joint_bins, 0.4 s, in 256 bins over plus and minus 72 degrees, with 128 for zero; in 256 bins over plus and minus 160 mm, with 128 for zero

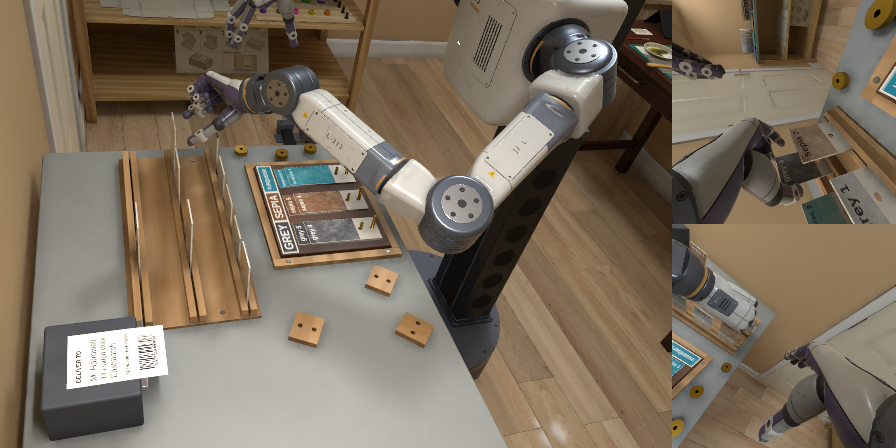R joints 92 41 -79 120 -118 92 -105, 520 -114 192, 0 0 -100, 100 0 0, 96, tips 15 -12 123, 21 106 124, 4 106 125, -13 107 122, -28 104 102. L joints 61 30 -62 94 54 -45 -51, 673 28 101, 77 -1 -64, 2 100 0, 42, tips 15 -7 124, 15 -85 125, 6 -44 74, -10 -40 66, -21 -39 59. Torso joints 638. Camera 799 936 731, -33 -67 -67, -94 29 17

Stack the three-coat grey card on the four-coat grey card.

128 128 128 128 128 128 128 255 128 128 128 128 128 128 128 128 128 128 128 128 128 128 128 128 126 127 122 130 131 124 112 128 128 128 128 128 128 128 128 128 128 128 128 128 128 128 128
